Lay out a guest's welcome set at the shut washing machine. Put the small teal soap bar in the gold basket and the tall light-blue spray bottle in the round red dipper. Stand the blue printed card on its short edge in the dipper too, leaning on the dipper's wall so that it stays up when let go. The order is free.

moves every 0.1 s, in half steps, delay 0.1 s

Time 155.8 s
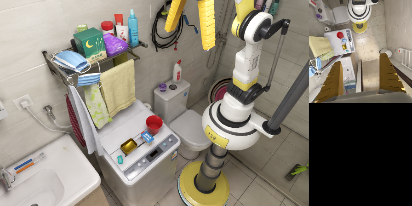C546 R523572375500600500567500426111e583579415

hold
R500502500e500502500
R500508500e500508500
R500518500e500518500
R500526500e498528498
R500532500e498534498
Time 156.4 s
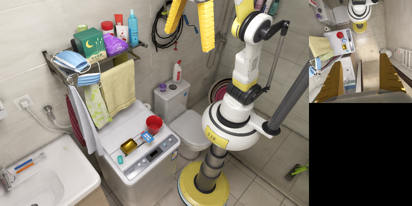C546 R523574375500600500567500426111e584581415

R500540500e502538502
R500548500e517534511
R502554502e533528522
R502560502e540526526
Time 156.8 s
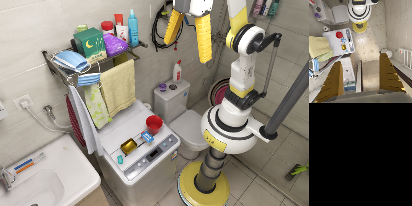C546 R523583375500600500567500426111e582591414

R500554500e528532518
R498546498e509538506
R500538498e495542497
R500538500e498542498
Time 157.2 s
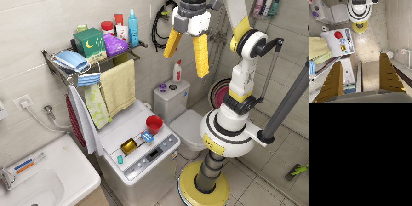C546 R523594375500600500567500426111e587598418

R500542500e502540502
R500540500e500540502
R500540500e498542498
R500542500e500540500
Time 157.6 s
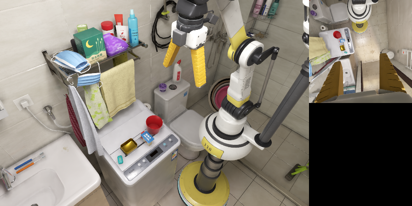C546 R523603375500600500567500426111e587607418

R500540500e500540500
R500538500e495542497
R500540500e500540500
R500540500e500540500
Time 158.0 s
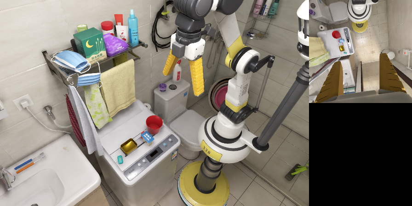C546 R523612375500600500567500426111e587616418

R502540502e500542500
R500542500e500542500
R500542500e500540500
R500540500e498542498
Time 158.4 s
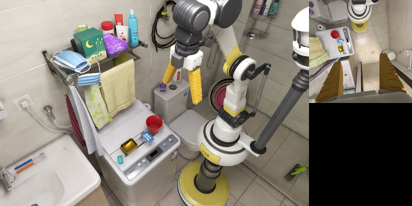C546 R523621375500600500567500426111e588625418

R500538500e493544495
R500540500e495544497
R500540500e498542498
R500542500e500542500
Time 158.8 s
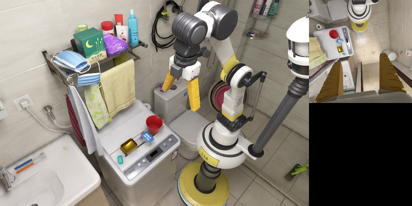C546 R523630375500600500567500426111e587635417

R500542500e500542500
R500542500e498542498
R500538500e491546494
R500530500e472554482
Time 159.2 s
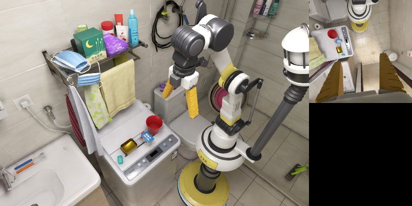C546 R523639375500600500567500426111e587644417

R498520498e474542483
R500508500e469532480
Re471526480
R500502500e467530478
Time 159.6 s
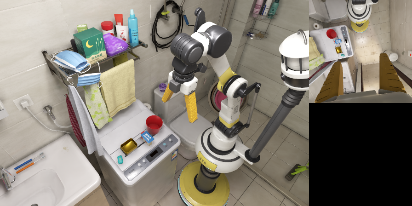C546 R523644375500600500567500426111e587648418

R500500500e462532473
Re462532475
Re462532475
hold
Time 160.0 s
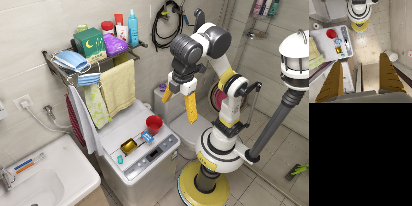C546 R523644375500600500567500426111e588648418

hold
R489518504500508500460
R477536509500518502460
R468554515500526502460
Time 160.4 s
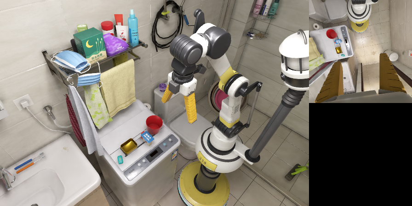C546 R522646376500600500566500424111e589647419

R461566519498532502500
R455574520498534502500
R454574522501534504460
R453578520501536504471
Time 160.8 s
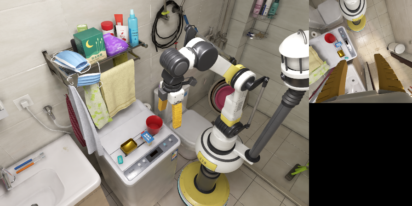C546 R514660379499600499547500412072e598645426

R453576518501536504500
R453574520501536504500
R451576521501536504500
R453576520498536502500
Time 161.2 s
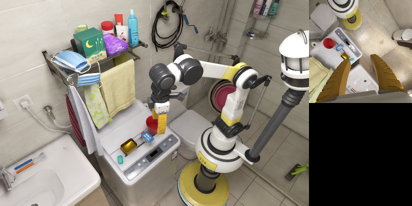C546 R504677384497600500521501402055e601644428

R453576520498538502500
R454576522501536504500
R453578520501536504500
R453576520500536502500
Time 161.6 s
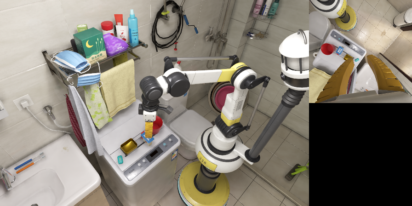C546 R493694389495600501493501400044e599645428

R453576520500536502500
R453574520501536504500
R453576520501536504500
R453574520499536504500
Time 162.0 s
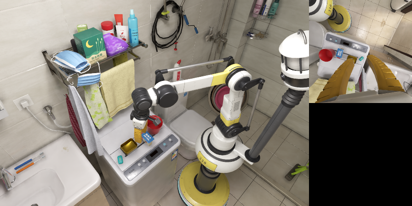C546 R483711393494600502465500406044e592646427

R453578520499536504500
R454578522500536502500
R455574520500536502500
R453576520500536502500
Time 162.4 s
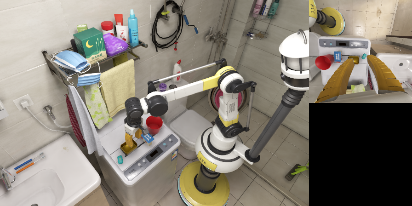C546 R473728398493600504441499419044e583648425

R453574520501534504500
R453578520499536504500
R453576520498536502500
R454576522500536502500
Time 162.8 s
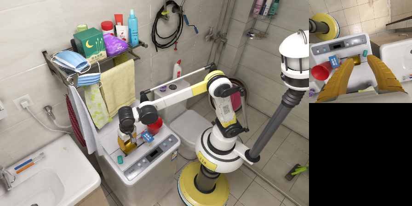C546 R462745402492600506421497438044e571653423

R455578520501536504500
R457586519501534504500
R461592519500528502500
R469598517500520502500
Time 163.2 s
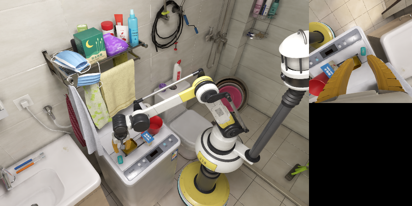C546 R453763407493599508408496462044e558661422

R478592513500512502500
R488570509498508500500
R493548506
R498524502500500500500
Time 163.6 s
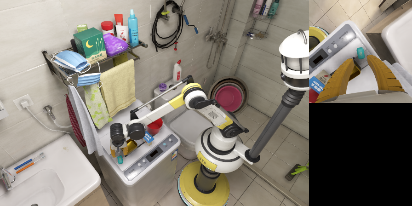C546 R447783410493599508404495473044e547669421

hold
hold
hold
R499514496
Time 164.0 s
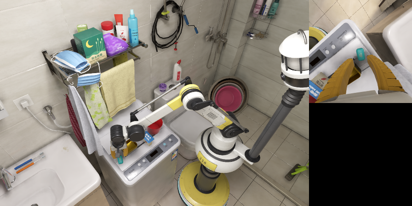C546 R447786410493599508404495473044e546671421

R500528492
R499534494
R498534498
R498534502
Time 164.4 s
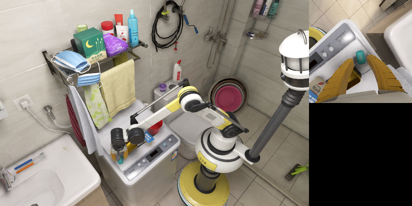C546 R447792409493599508404495473044e543673420

R498534502
R498530502
R498526502
R498516500
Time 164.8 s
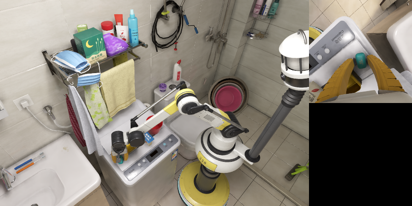C546 R447799409493599508404495473044e540677420

hold
hold
R500498500500500500476
hold
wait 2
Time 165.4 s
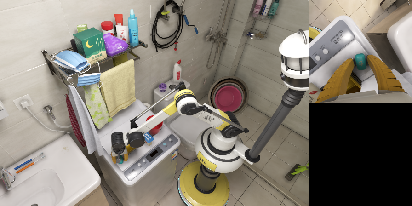C546 R446800409493599508404495473044e539678420

hold
hold
hold
hold
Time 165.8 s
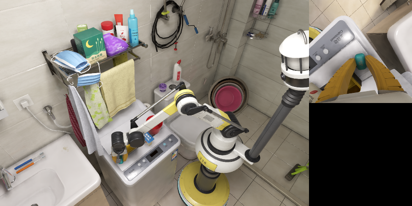C546 R446800409493599508404495473029e539678420

R502482500500494500500
R503460497502490500504
R508438498502480500500
R511432506502470498500
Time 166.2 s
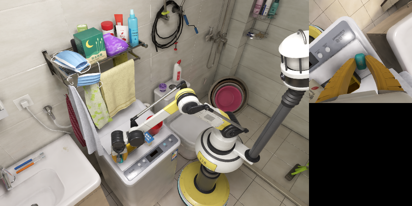C546 R447795409493599508405496469029e541675420

R520448528502468498500
R529470551503466497500
R537488568503466497500
R539500576503468495500
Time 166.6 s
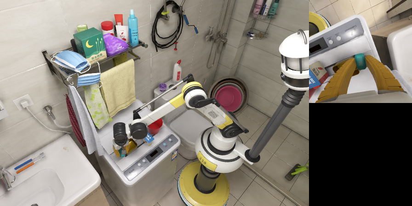C546 R451784415492599508415498447030e549667424

R532504563501476496500
R519502541502486498500
R510500520504492499500
hold
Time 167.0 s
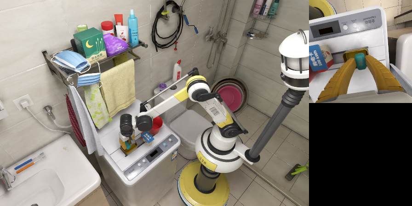C546 R458784428492599507427499432030e553663429

hold
hold
R506518509
R510536516
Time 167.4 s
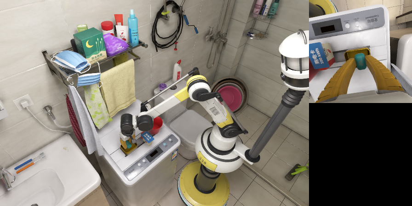C546 R458784429492599509427501431030e553663429

R505548515498502500500
R500550508
R497542505
R498530502502500498513
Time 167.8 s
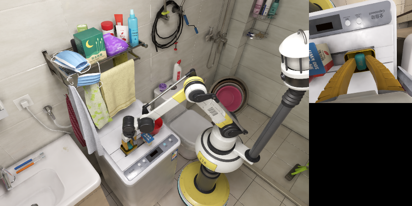C546 R459794431492599508427500432030e549667430

R500514502
R500504500500500500500
hold
hold
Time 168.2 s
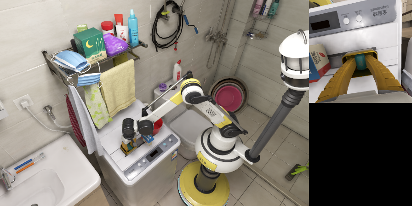C546 R459798432493599508427501432030e546669430

hold
hold
hold
R502478498
R503452495
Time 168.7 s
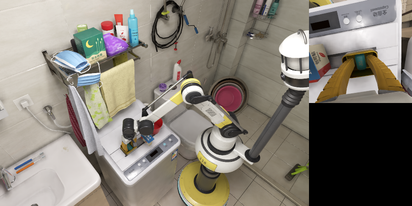C546 R459798432493599508427500432040e547669430

R507428494
R513414493502500502527
R536416494508500509500
R563434497515500515500
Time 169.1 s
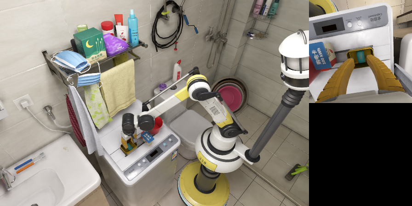C546 R461783431493599509427501432040e555662430

R582460499521500520500
R590482501525502523500
R595494502527502523500
R593496503525502523500
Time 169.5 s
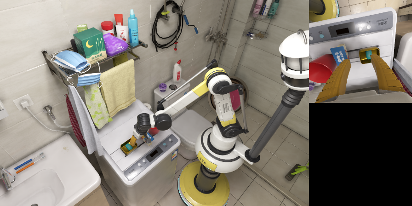C546 R480773430477594526426500432068e580649427

R593498505525502523500
R585500504525502519500
R558512504517502513500
R529524502509500506500
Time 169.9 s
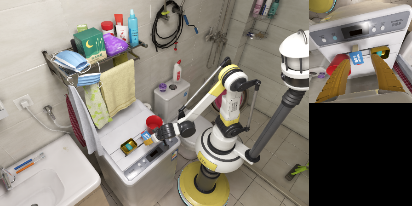C546 R497773431463583541426499433068e590646426

R509520502
hold
hold
hold
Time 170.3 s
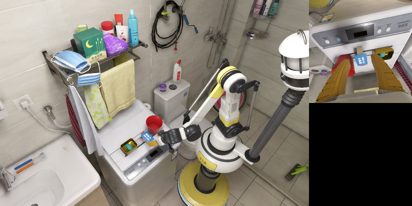C546 R501776432460580544426500433068e588647425

hold
hold
R495520505
R488538511
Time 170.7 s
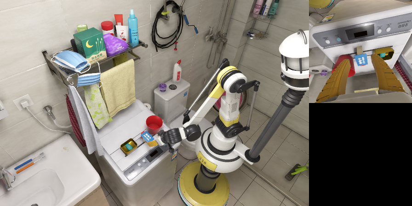C546 R501776432460581544426500433068e588647425

R483542514
R485536515
R489530515
R488524513
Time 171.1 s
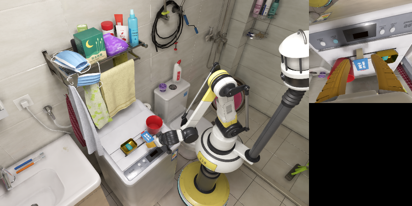C546 R498785435460580544426500433068e576651422

R493514506
hold
hold
R500500502500502500478
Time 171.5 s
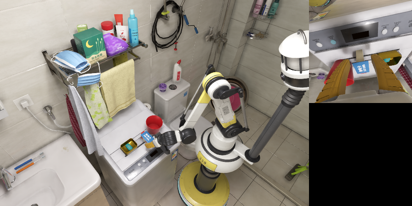C546 R497788436460581544426500433068e571653422

hold
R500500500500500500500
hold
hold
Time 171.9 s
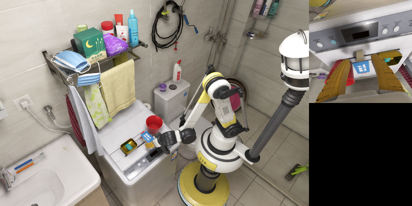C546 R497788436461581544425500433067e571653422

hold
hold
hold
R500498500
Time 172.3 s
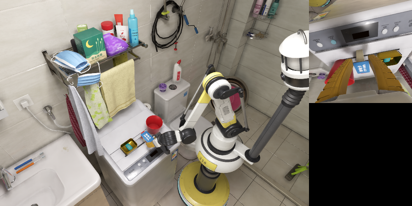C546 R497788436461581544425500433050e571653422

R500482500
R502468498
R503464497
R503470497
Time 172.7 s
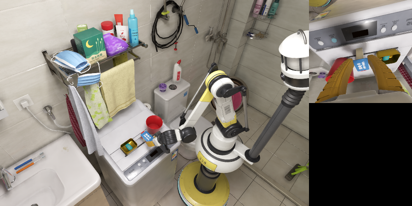C546 R497784436461581544425500433046e576651423

R500484498
R500494500
hold
R500500500
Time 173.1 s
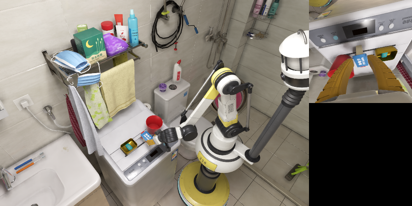C546 R497780436461581544425500433046e581649424

R500500500500500500521
hold
hold
hold
hold
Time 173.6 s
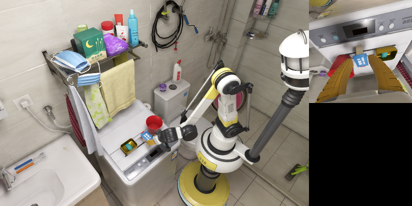C546 R497780436461581544425500433060e581649424

hold
R500506502500498500500
R499522506500496500500
R500534508500494500500
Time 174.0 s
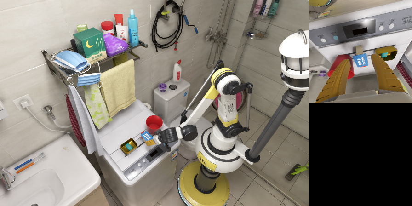C546 R498780436460581544426500433068e581649424

R499534504
R498524502
R498512500
R500504500
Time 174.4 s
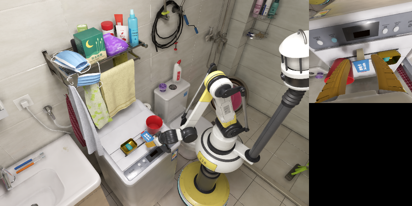C546 R497787437459580543428500431068e573652422

hold
R500500500500500500478
hold
hold
hold
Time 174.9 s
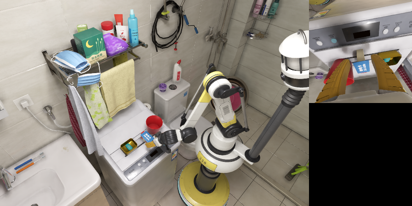C546 R497788437459581543428500431068e572653422

hold
hold
hold
hold
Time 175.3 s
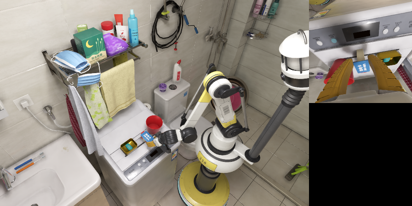C546 R497787437459580543428500431048e572653422

R500494500
R502478500
R503466497
R503464497
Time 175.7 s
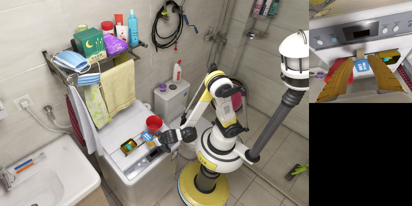C546 R497785437459581543428500431046e575651423

R502474498
hold
R500498500
hold
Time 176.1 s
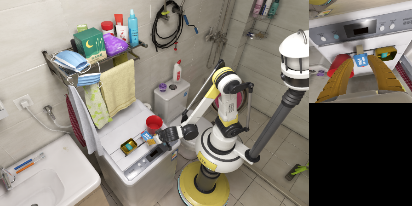C546 R498780436459581543428500431046e582649425

R500500500500500500521
hold
hold
hold
hold
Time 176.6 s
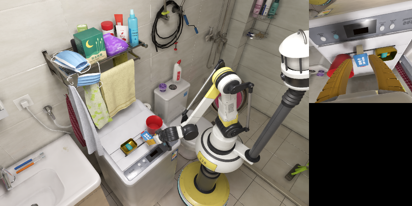C546 R498780436459581543428500431064e582649425

hold
R498504500498500498500
R495512503495502495500
R493520506490504492500
